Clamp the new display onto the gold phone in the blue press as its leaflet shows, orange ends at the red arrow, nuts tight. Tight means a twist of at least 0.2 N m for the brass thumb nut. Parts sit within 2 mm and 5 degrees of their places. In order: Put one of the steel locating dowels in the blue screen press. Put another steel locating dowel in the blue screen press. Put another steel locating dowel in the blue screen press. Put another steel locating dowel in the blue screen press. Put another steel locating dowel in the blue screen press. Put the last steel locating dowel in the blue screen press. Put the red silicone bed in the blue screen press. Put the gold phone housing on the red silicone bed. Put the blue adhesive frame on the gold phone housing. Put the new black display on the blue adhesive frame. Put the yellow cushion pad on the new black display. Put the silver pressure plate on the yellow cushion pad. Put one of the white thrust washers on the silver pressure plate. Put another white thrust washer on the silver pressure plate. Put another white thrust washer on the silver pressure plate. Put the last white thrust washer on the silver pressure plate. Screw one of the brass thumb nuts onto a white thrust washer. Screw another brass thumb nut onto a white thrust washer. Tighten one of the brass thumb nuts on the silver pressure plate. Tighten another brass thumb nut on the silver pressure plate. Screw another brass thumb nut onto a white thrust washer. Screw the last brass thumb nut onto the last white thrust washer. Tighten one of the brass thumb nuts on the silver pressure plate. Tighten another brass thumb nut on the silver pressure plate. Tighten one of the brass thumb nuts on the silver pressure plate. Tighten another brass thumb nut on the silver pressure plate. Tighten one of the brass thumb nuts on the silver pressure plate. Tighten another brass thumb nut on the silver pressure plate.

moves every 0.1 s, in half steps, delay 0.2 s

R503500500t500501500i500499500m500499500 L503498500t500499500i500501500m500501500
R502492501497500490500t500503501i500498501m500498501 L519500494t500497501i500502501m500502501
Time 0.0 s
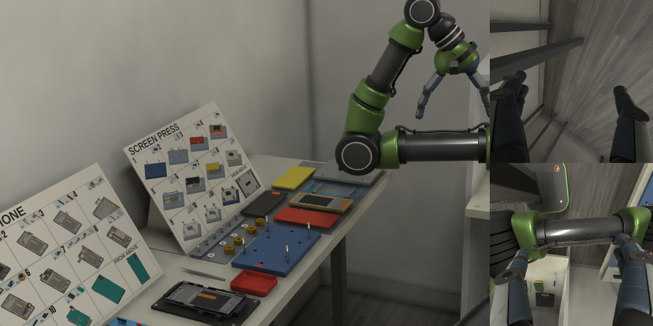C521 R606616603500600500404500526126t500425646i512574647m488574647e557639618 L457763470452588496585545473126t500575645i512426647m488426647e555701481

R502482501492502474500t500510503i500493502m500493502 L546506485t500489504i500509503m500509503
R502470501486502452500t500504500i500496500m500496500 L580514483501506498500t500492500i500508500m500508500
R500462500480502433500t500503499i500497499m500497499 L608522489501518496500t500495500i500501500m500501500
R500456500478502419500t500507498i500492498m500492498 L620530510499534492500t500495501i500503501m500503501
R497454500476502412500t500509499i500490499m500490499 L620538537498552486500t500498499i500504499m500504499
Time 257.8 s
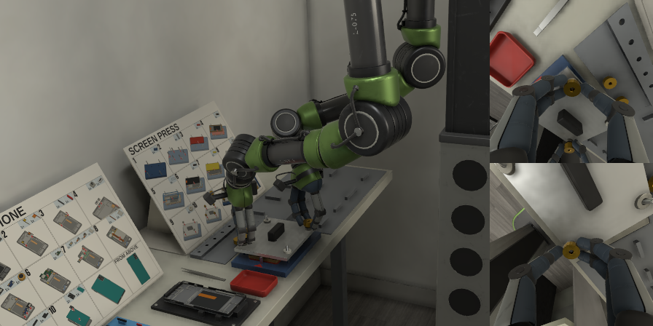C521 R526685621500600501455500589019t500480645i512516646m488516646e598599644 L485685608500600499481501598017t500520645i512486646m488486646e551598539

R502498501500636503500t500515494i500489496m500490496 L500496500501636498500t500480491i500514494m500515493
R502498501499634502500t500518493i500488496m500488496 L500496500498634499500t500481492
R502498501500618503500t500520492i500486495m500487495 L500496500498618499500t500483493i500512495m500514494
R502498501499602504500t500521490i500486494m500486494 L503496500498602499500t500482493i500513495
R502498501499588504500t500519492i500487495m500488495 L503496500498588499500t500483493
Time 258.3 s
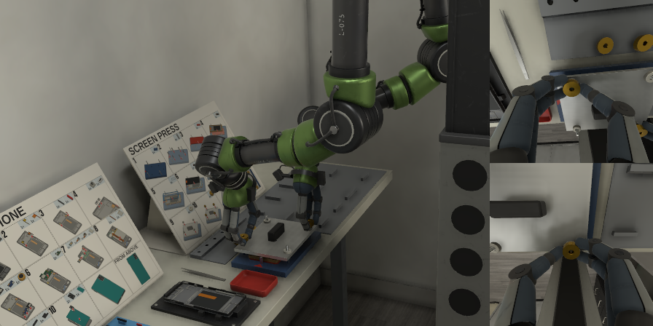C521 R526685621501600501550499587016t500481644i512514645m488514645e613597646 L485685608499600500572501570015t500519644i512486645m488487645e539599549

R502496501499562504500t500509497i500494498m500494498 L503496500498564499500t500492497i500506498m500506498
Rt500499500i500501500m500501500 Lt500501500i500499500m500499500
R502498501502492501500t500498500i500502500m500502500 L503498500498492499500t500502500i500498500m500498500
R502498501503456500500t500497500i500503500m500503500 L500498500500456500500t500503500i500498500m500498500
R502500501502432501500t500498500i500503500m500503500 L501498498500430500500i500498500
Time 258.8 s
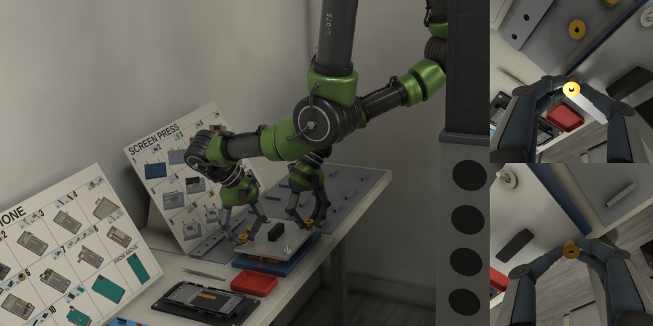C521 R525685621500600499589500545018t500479645i512515646m488515646e618596650 L485685608499600500598501517019t500520644i512484646m488485646e532598555

R501500498502410501500 L501498498502410501500
R501500498499390502500t500499500 L501500498502392501500m500500499
R500498497500374500500 L503500500502376501500t500498500
R498498499497366500500 L503500500503368500500t500499500i500497500m500495500
R497496498498364499500 L503498500503364500500i500496500
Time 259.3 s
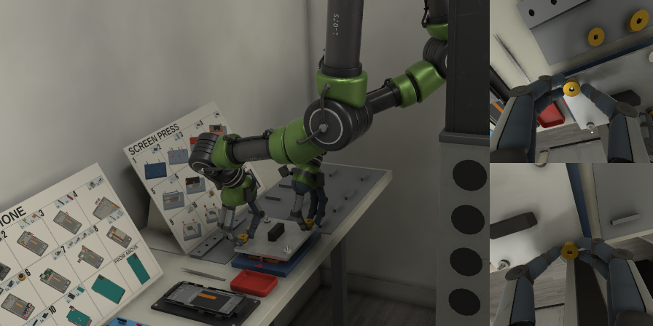C521 R526685622500600501549499587025t500476645i512518646m488518646e613597646 L485685608499600499572501570023t500523644i512482646m488483646e540599548

R498498499498364499500t500501500i500503500m500503500 L502498497502364501500i500497500
R501498498500372497500i500504500m500504500 L501498498502372501500t500501501i500498501m500498501
R503498500501388498500 L503498500502388504500t500501501
R503498500501402498500t500499501i500502501m500502501 L502498501502402504500t500501501i500499500
R502498501501422498500t500506501i500497501m500496501 L503496502502424504500t500496501i500505500m500505500
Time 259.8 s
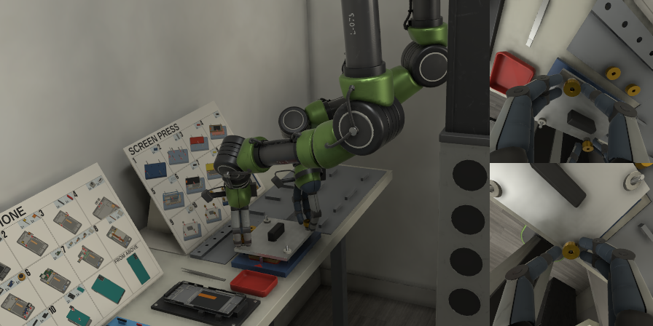C521 R526685621499600500455500589027t500477645i512521646m488521646e598599644 L485685607501600498482502598027t500523645i512478646m488478646e551598539

Rt500504500 L503498502503454502500
R500500500501494498500t500505500i500495500m500495500 L502498501502494501500t500498500m500505500
R500500500501536498500t500500499i500494500m500494500 L503498500500536500500t500501499i500505500m500505500
R500500500500566500500t500502499i500498499m500498499 L501498498500566500500t500496498i500502499m500502499
R502498501500590500500t500511496i500494497m500493497 L502498501500590500500t500487496i500506498m500506498
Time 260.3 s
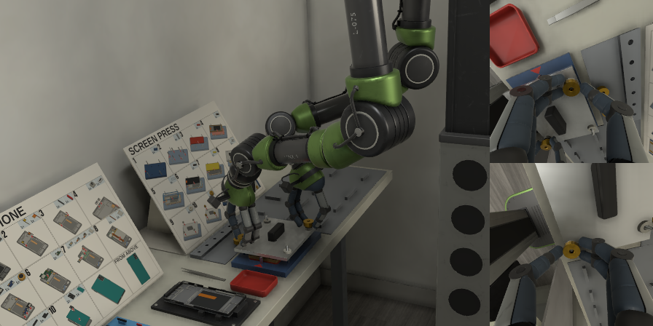C521 R526684621500600500425500566021t500480646i512518647m488517647e593599644 L485685608500600500447500585021t500521646i512483647m488483647e552598537

R503500500500610500500t500519492i500488495m500488495 L502498501502610501500t500479492i500511495m500511495
R503498500500624500500t500524490i500485494m500485494 L502500501502624501500t500475489i500515494m500516493
R502498501500632503500t500523490 L503498500501634498500i500514494
R502498501500636503500 L503498500501636498500
R502498501500636503500 L503498500500638497500t500478490
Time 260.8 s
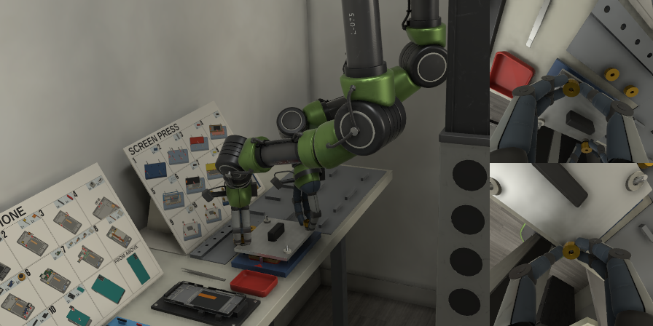C521 R526685621501600501489500599015t500482645i512514645m488514646e605598645 L485685608499600499517501599015t500518645i512487645m488485646e547599544

R502498501499628502500 L501498498500628497500
R503498502500612503500 L501498498498612499500
R503498502499596504500 L501498498498596499500
R503498500499580504500t500516493i500490496m500490496 L501496498498580499500t500484494i500510496m500511496
R503498500499552504500t500505498i500497499m500497499 L501498498497552498500t500495499i500503499m500503499
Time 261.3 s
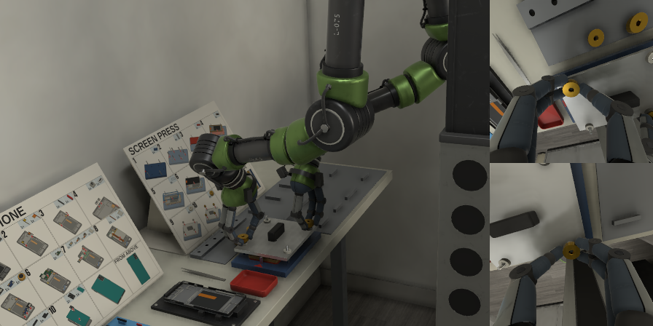C521 R525685621502600500573498568015t500482645i512514645m488514646e617596649 L485685608499600501589501545015t500518645i512487645m488485646e535598552

R502498501500518503500t500499500i500501500m500501500 L501498498498520499500t500501500i500499500m500499500
R503498502502478501500t500498500i500502500m500502500 L501498498498478499500t500502500i500498500m500498500
R503498500503446500500t500497500i500503500m500503500 L501498498500446500500t500503500i500497500m500497500
R503500500502424501500i500503500m500503500 L501498498500424500500t500503500i500497500
R501500498500402500500t500499500i500503500 L502500497500402500500m500498500
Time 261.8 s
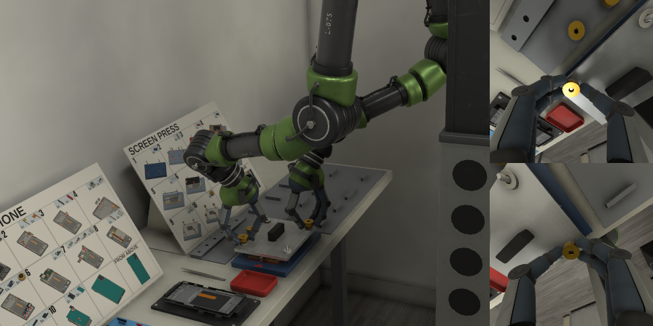C521 R526685622500600500585500552020t500478645i512516646m488516646e618596650 L485685608500600500597500526020t500521645i512484645m488483646e533598554

R500498497498384499500 L501500498500384500500t500500499i500497500m500497500
R498498496497370500500 L504500498500372500500t500499500i500496501m500497500
R500498497497364500500 L504498498502366501500t500501500i500496501
R501498498498364499500i500501500m500502500 L504498498502364501500m500498501
R500498500500366500500i500502500m500503500 L501498498502366501500
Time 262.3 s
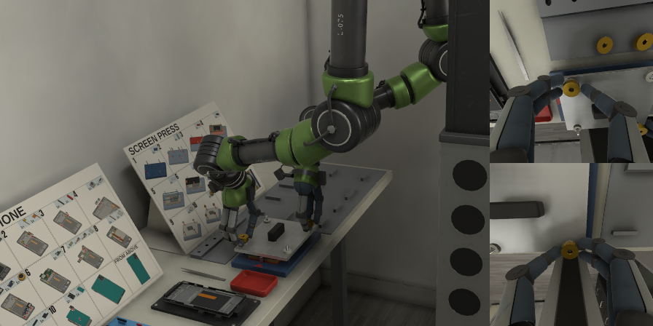C521 R526685621500600501524499597025t500476645i512519646m488519646e608598645 L485685608500600499550501587026t500523645i512480646m488479646e544599546

R500498500501378498500i500503500m500503500 L501498498503378502500i500499500m500499500
R500498500501392498500i500503501 L502498501502394504500i500499500
R500498500501406498500t500501501i500500501m500499501 L502498501502408504500t500499501i500502500m500503500
R502498501501434498500t500504501i500492501m500496501 L502498504502436504500t500491500i500505500m500505500
R501500498501468498500t500504500i500496500 L503498502503468502500t500491500
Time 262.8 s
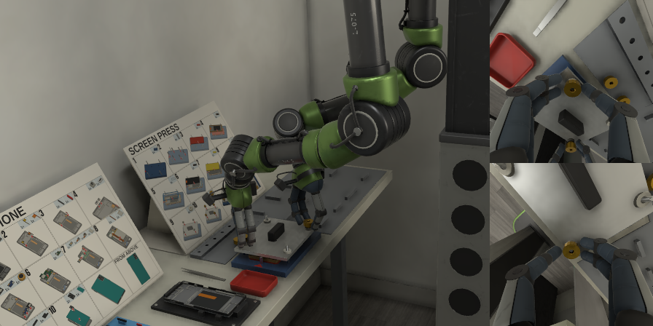C521 R526685621499600500443499582028t500476645i512522646m488522646e597599644 L485685607501600499468501595029t500524645i512478646m488477646e551598539

R503500500501514498500t500506500i500495500m500494500 L503498500502512501500t500498500i500505500m500505500
R500500500501550498500t500502499i500499499m500498499 L504498498500550500500t500502500i500505500m500505500
R502500501500576500500t500508497i500494498m500495498 L504498498500576500500t500496499i500501500m500501500
R500500500500598500500t500515494i500489496m500490496 L502498501500598500500t500485495i500506497m500507497
R500500500499616502500t500521490i500485494m500486494 L502498501500616500500t500476490i500512494m500512494
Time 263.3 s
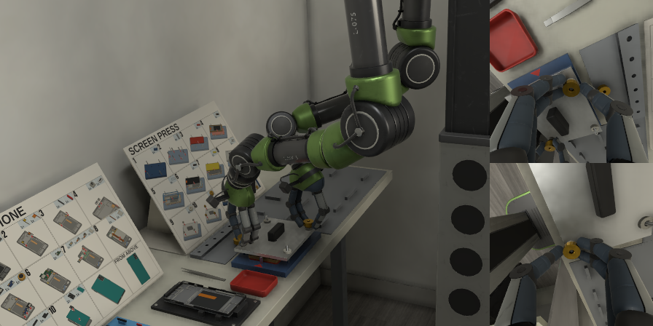C521 R526685621500600500430500572019t500480646i512517647m488517647e594599644 L485685608500600500453500588020t500521646i512484647m488484647e552598537

R500498500499630502500t500523489i500484493m500486494 L502500501500630500500t500476489i500513494m500514494
R500498500499636502500 L503498500501636498500t500478490
R502496501500636503500t500522490 L501496498501636498500t500478490
R502496501500636503500 L501496498500636497500t500478490i500513495m500515494
R502498501500622503500 L501496498500622497500t500477490
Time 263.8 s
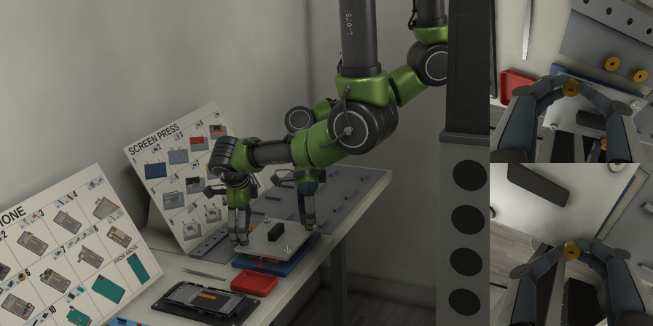C521 R526685621501600501517499598015t500482644i512515645m488514645e610598646 L485685608499600500544501590015t500518645i512486645m488485646e543599546

R502498501500606503500 L501496498498606499500
R503496502500592503500 L501496498498592499500
R502496501499570504500t500511496i500492497m500494498 L501496498498570499500t500488496i500507498m500508498
Rt500501500i500500501m500499500 Lt500501500i500501500m500501500
R503498502500500503500t500499500i500501500m500501500 L501498498497502500500t500502500i500499500m500499500
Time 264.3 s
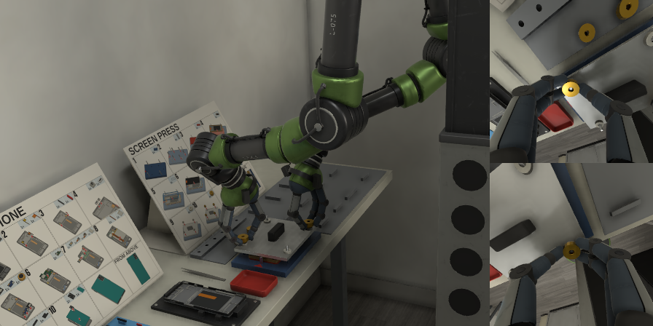C521 R525685621502600501581498559015t500482645i512515645m488514645e617596649 L485685608499600501594501534015t500518645i512486645m488485646e534598553

R503498502502462501500t500498500i500502500m500502500 L501498498497464500500t500503500i500498500m500498500
R502498501502436501500t500497499i500503499m500503499 L501500498498436499500t500503499i500497499m500497499
R500498500500416500500 L501500498500414500500i500497499m500497499
R501498498500394500500m500502500 L501500498500394500500i500497500
R500498497500378500500 L501498498502378501500t500501500i500497500m500497500
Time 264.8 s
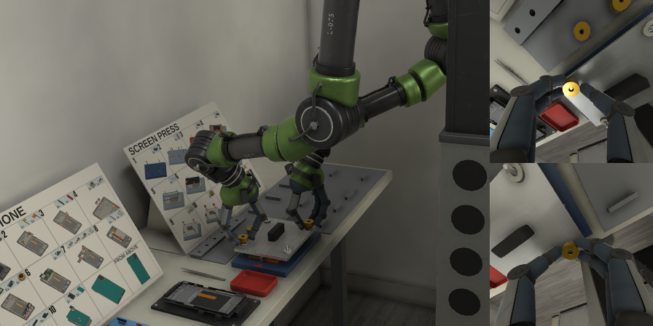C521 R526685622500600501576499564023t500477645i512518646m488517645e617596648 L485685608500600500591500541023t500522645i512483645m488482646e535599552

R500498497497368500500i500501500 L501498498502370501500t500501501i500497501
R498498499497364500500 L504498498502366501500i500497501m500498501
R500498500498364499500t500501501i500503501m500503501 L503500500502364501500
R500498500500368497500t500500501m500504501 L503500500502370501500i500498501m500499501
R500500500501384498500i500503501 L503498500503384502500
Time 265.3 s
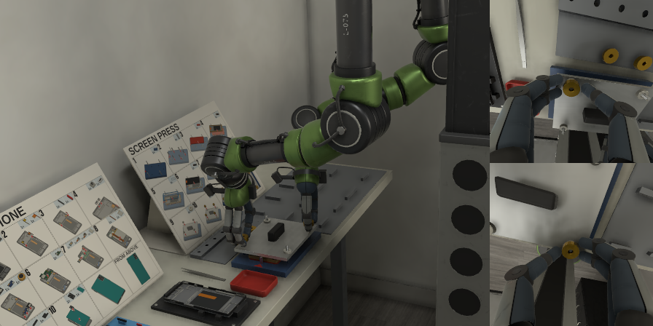C521 R526685622499600501506499600025t500477644i512519645m488518645e607598645 L485685608500600499533501594028t500524645i512479646m488478646e545599545

R501500498501398498500 L502498501502400504500
R503500500501416498500t500499500m500502500 L502496501502418504500
R503498500501446498500 L503498502503446502500
hold
L502498501
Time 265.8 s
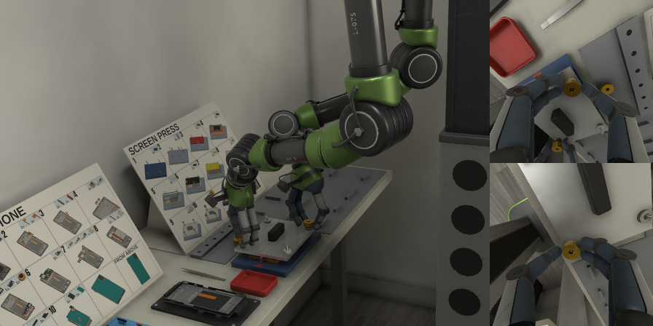C521 R526685622499600500426499567029t500476645i512522646m488522646e593599644 L486685607501600499448501586030t500524646i512477647m488477647e552597537

hold
hold
Rt500501500i500499500m500499500 L501498498499502502500t500498500i500502500m500502500
R501500498500506500500t500509500i500495500m500491500 L501500498499508502500t500495500i500505500m500505500
R501500498500532500500t500510500 L503500500500532500500t500495500i500505500m500505500
R503500500500560500500t500504500i500495500m500496500 L503500500500558500500t500495500i500505500m500505500
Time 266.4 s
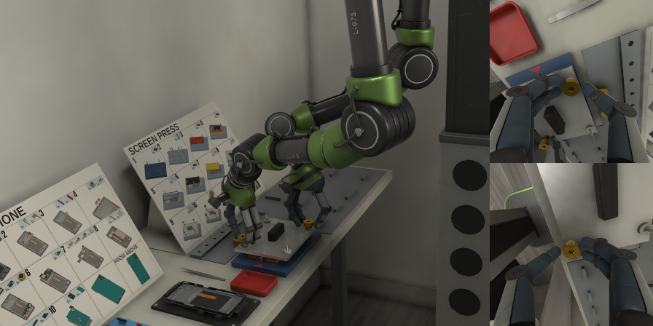C521 R526685622500600500422500562028t500476645i512522646m488522646e592599644 L485685608500600500443500582028t500523646i512478647m488478647e552597536

R500498503500582500500t500498500i500495500 L503500500500580500500t500500499i500505500m500505500
R500498503500602500500t500505498i500498499m500497499 L503500500500602500500t500496498i500502499m500502499
R502498501499618502500t500515495i500494497m500491497 L502498501500620500500t500487495i500507497m500507497
R503498500499630502500t500523490i500489495m500486494 L500498503501630498500t500480492i500511495m500512495
R500498500500634503500t500525488i500486494m500485494 L500498500501636498500t500476490i500515494m500515494
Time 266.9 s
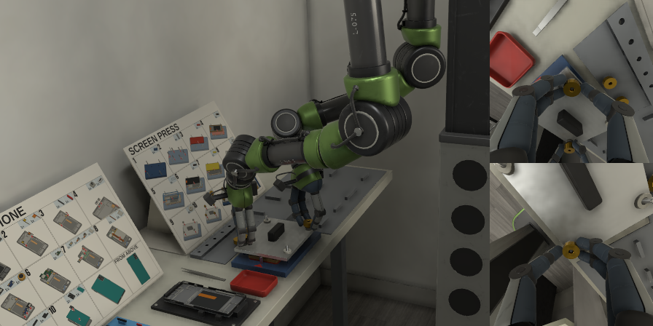C521 R526685622500600501455500589020t500479646i512516646m488516646e598599644 L486685608500600499482501598020t500521646i512484647m488484647e551598539

R502498501500636503500t500524489i500487495m500487495 L500496500501636498500t500478490i500515494
R500498503500632503500t500523490 L500496500500634500500t500478490i500516493
R502498504500618503500i500486495m500487495 L500496500498618499500
R502498504500602503500 L500496500498602499500
R503498502500588503500t500521491i500488495m500488495 L500496500498588499500t500480491i500514494m500514494
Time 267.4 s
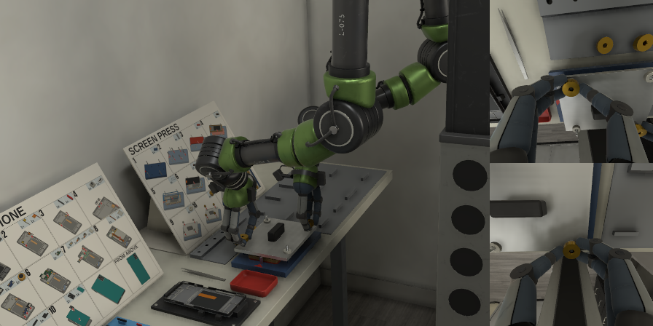C521 R525685621501600501557499582015t500482645i512515645m488513645e615597647 L485685608499600500578501563015t500518645i512485646m488486646e537599551

R503498502499562504500t500510497i500495498m500495498 L500496500498564499500t500491497i500506498m500506498
R503498502t500499500i500501500m500501500 Lt500501500i500499500m500499500
R503498502500492503500t500498500i500501500m500502500 L500496500497494500500t500502500i500498500m500498500
R503500502503456500500t500498500i500503500m500502500 L500496500499456502500t500503500i500498500m500497500
R502500501503432500500t500497500i500504500m500503500 L501498498500432500500t500503500i500497500m500497500
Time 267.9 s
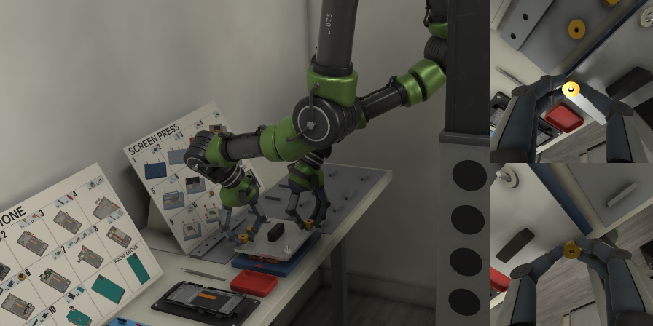C521 R525685621500600499589500545017t500481646i512516646m488514646e618596650 L485685608500600500598500518017t500519645i512484646m488485646e532598555

R500500500502410501500t500498499m500503500 L501500498500412500500
R501498498500390500500 L502500497500392500500
R500498497499374502500 L502500497502376501500i500497500m500497500
R500498497497366500500 L504498498502366501500i500497500m500497500
R500498497497364500500i500501500m500502500 L503498500502364501500m500497500
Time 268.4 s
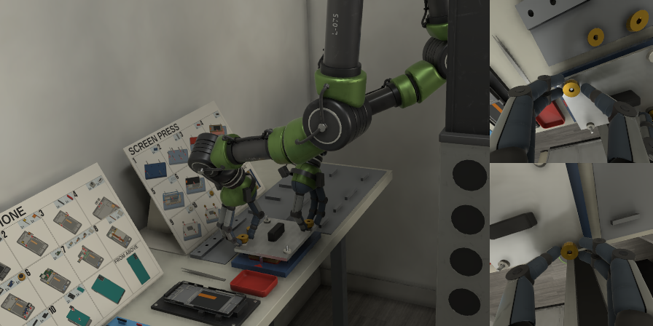C521 R526685622500600501549499587026t500476645i512520646m488518646e613597646 L485685608500600499572501570025t500523645i512481646m488481646e540599548

R500498500498364499500i500502500m500503500 L503498500502364501500t500501500
R500498500501372498500t500500501m500503501 L503498500503372502500i500499500
R500498500501388498500i500502501m500503501 L503498500503388502500
R501498498502402497500 L503498500502402504500
R503498500502422497500t500505500i500496500m500496500 L500498503502424504500t500493500i500506500m500504500
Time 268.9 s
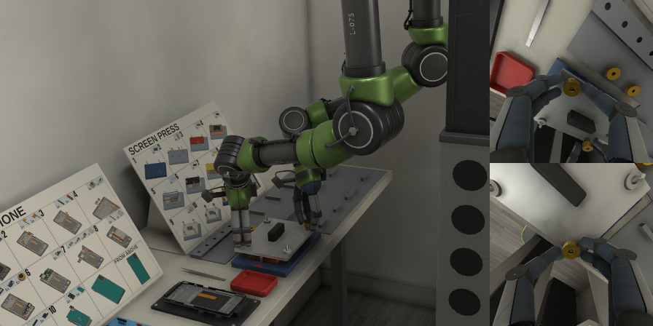C521 R526685621499600500455499589028t500476645i512522646m488521646e598599644 L485685608501600499481502598029t500524645i512478646m488478646e551598539

R502498501501452498500i500495500 L503498502502454504500t500491500i500509500
R502500501501494498500t500505500i500495500m500495500 L502498501502494501500t500499500i500504500m500504500
R500500500500536500500t500501500i500495500m500495500 L503500500500536500500t500503500i500504500m500504500
R500500500500568500500i500495500m500495500 L501500498500566500500i500499500m500504500
R502500501500590500500t500506498i500497499m500497499 L502498501500590500500m500504500
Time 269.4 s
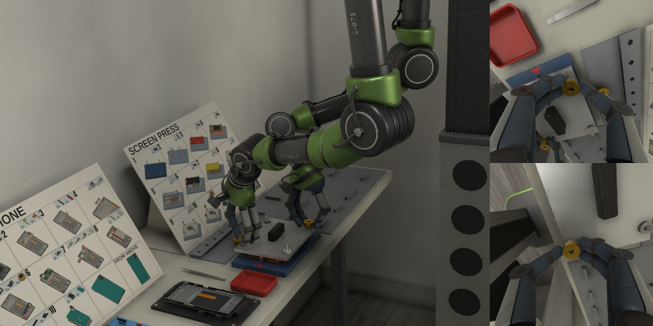C521 R526685622500600500423500564021t500480646i512519647m488518646e592599644 L485685608500600500445500583021t500520646i512483646m488481646e552597537

R503500500500610500500t500514495i500493497m500493497 L502498501502610501500t500495499i500502500m500501500
R503498500499624502500t500517493i500492496m500491496 L502498501502624501500t500486495i500510497m500507497
R503498500499632502500t500518493i500491496m500490496 L500498503503634500500t500478491i500516494m500513494
R502498501499636502500t500519492i500489495m500489495 L502498501501636498500t500477490i500516493m500514494
R502498501500636503500t500521490i500487494m500487494 L500496500501636498500i500517493m500514494
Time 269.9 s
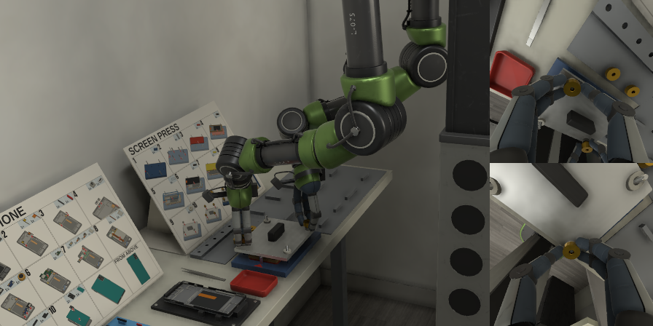C521 R526685621500600501489499599016t500481645i512515646m488515646e605598645 L486685608499600499517501599017t500520645i512486646m488486645e547599544

R502498501500628503500t500522490i500487495 L500496500498628499500
R503496502500612503500i500486495m500487495 L500496500498612499500
R503496502500596503500t500522490 L500496500498596499500
R503496502499580504500t500516493i500490496m500491496 L500496500498580499500t500486494i500512495m500510496
R502496501499552504500t500505498i500497499m500497499 L500496500498554499500t500496499i500504499m500503499
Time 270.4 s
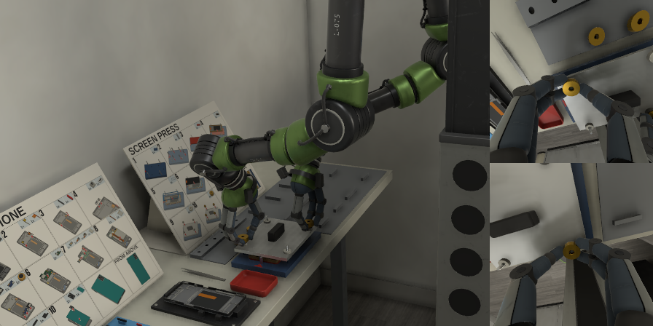C521 R525685621501600501568499573015t500482645i512515646m488514645e615596648 L485685608499600500586501551015t500518644i512486646m488487645e536599551

R503498502500518503500t500499500i500501500m500501500 L502498501497520500500t500501500i500499500m500499500
R503498502502478501500t500498500i500502500m500502500 L502498501499478502500t500502500i500498500m500498500
R504498501502446501500t500497500i500504500m500503500 L502498501499446502500t500503500i500497500m500497500
R503500500502424501500m500503500 L500498500500424500500
R501500498500402500500 L501500498500402500500t500502500
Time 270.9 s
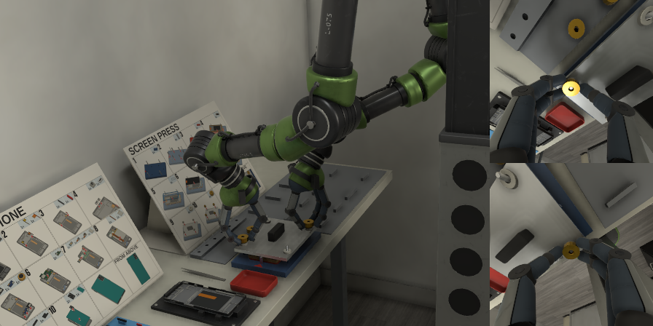C521 R525685621500600500588500548020t500479645i512516646m488516646e618596650 L485685608500600500598500522020t500520645i512483646m488484646e532598555

R500498497500382500500 L501500498500384500500t500499500
R497498498498370499500 L504500498502370501500t500499500i500497500m500497500
R498498499497364500500 L504498498502366501500i500497500
R498498499498364499500i500501500m500501500 L504498498502364501500t500501500i500497500m500497500
R501498498498366499500i500503500m500503500 L503498500502366501500t500501501i500498500m500498501
